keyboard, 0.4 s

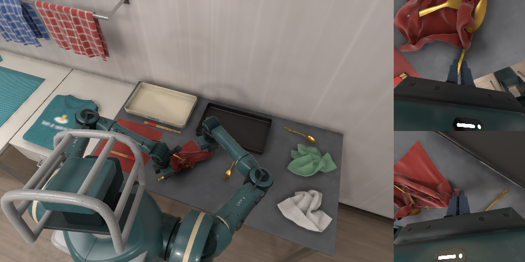R 37 1074 605, 1 100 0, 94 -1 34, 4. L -165 1088 493, 1 100 1, 48 0 -88, 8. Base. Camera 1122, -2 83 56, 100 3 0

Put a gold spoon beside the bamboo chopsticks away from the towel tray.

R> d2 r1 w1 L> a2 f1 s1 x4
